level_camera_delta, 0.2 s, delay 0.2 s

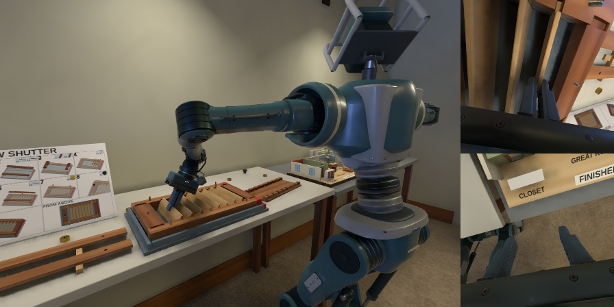R 621 226 1129, 0 100 0, 84 0 54, 63. L -211 335 715, -40 87 -29, -70 -50 -51, 5. Base. Camera 388, 0 19 98, 100 0 0

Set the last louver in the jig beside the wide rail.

R500500500 L500501499500500500515 B500500500
